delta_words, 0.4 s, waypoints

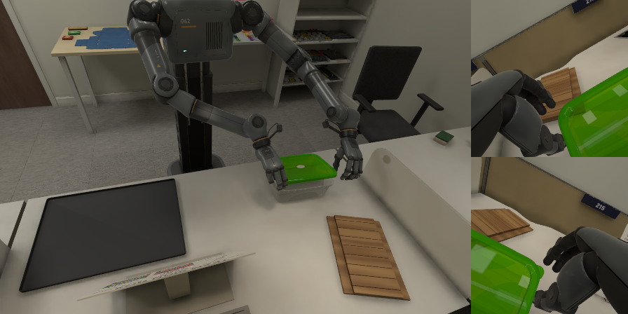R 203 677 614, 29 94 -19, 23 -26 -94, 41, tips 18 18 124, 26 76 124, 6 75 125, -13 40 67. L 455 679 677, -16 94 -30, -22 26 94, 42, tips 18 -18 124, 26 -76 125, 6 -76 124, -15 -76 121. Base. Camera 814, 5 68 73, 100 -7 0

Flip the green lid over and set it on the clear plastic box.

R right 4 down 5 away 1 tipnear 1 tipright 1 close 1t504501500i500500500r500500499 L left 4 down 6 near 4 tipnear 1 close 2t505498500i500500500m500500500r500501500 B500500500
